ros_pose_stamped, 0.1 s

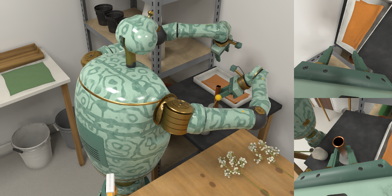R 509 -120 130, -41 65 -64, 85 53 1, 23. L 677 -6 237, 49 19 -85, -87 4 -49, 60. Base. Camera -547 -778 1044, 53 59 -61, 73 -68 -2
right_pose: {position: {x: 0.5086, y: -0.1204, z: 0.1296}, orientation: {x: -0.437, y: -0.794, z: -0.207, w: 0.370}}
right_gripper: {position: 0.0231}
left_pose: {position: {x: 0.6772, y: -0.0060, z: 0.2369}, orientation: {x: -0.683, y: 0.679, z: -0.111, w: 0.246}}
left_gripper: {position: 0.0595}
base: {forward: 0.0000, left: 0.0000, turn_left: 0.000}

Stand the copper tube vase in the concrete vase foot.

right_pose: {position: {x: 0.5084, y: -0.1202, z: 0.1240}, orientation: {x: -0.437, y: -0.792, z: -0.206, w: 0.374}}
right_gripper: {position: 0.0003}
base: {forward: 0.0000, left: 0.0001, turn_left: 0.000}
